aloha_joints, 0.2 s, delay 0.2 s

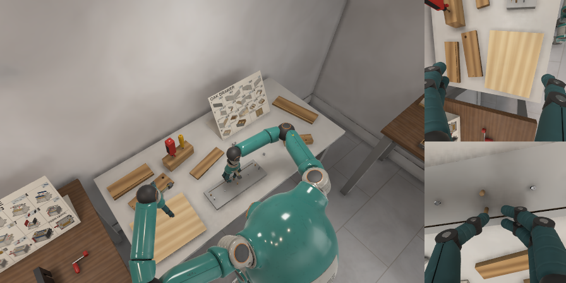R joints 92 49 -71 112 82 -88 0, 428 -79 63, 0 0 -100, 13 99 0, 17, tips 0 -18 146, 12 17 146, -12 16 147. L joints 143 109 -97 117 116 -84 37, 420 331 336, 28 -23 -93, -96 -2 -28, 126, tips 0 80 143, 12 -79 144, -12 -79 144. Torso joints 431. Base. Camera -112 448 1403, 48 -36 -80, -61 -79 -2
[2.501, 1.910, -1.702, 2.038, 2.029, -1.462, 0.642, 1.00, 0.000, 0.080, 0.143, 0.012, -0.079, 0.144, -0.012, -0.079, 0.144, 1.605, 0.850, -1.247, 1.949, 1.425, -1.534, 0.000, 0.13, 0.000, -0.018, 0.146, 0.012, 0.017, 0.146, -0.012, 0.016, 0.147, 0.431, 0.000, 0.000, 0.000]

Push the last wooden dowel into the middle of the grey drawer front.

[2.501, 1.908, -1.702, 2.036, 2.029, -1.462, 0.641, 1.00, 0.000, 0.080, 0.143, 0.012, -0.079, 0.144, -0.012, -0.079, 0.144, 1.589, 0.844, -1.256, 1.940, 1.406, -1.522, -0.005, 0.13, 0.000, -0.017, 0.146, 0.012, 0.017, 0.146, -0.012, 0.016, 0.147, 0.430, 0.000, 0.000, 0.000]
